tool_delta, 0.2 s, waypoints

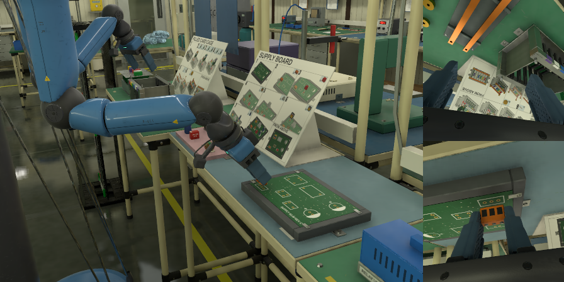R 99 413 881, 54 81 22, -37 0 93, 31. L -270 254 1551, 33 86 38, -76 1 65, 94. Camera 468, -1 34 94, 100 4 0

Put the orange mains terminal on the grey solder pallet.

R502500503500500500469 L500500500
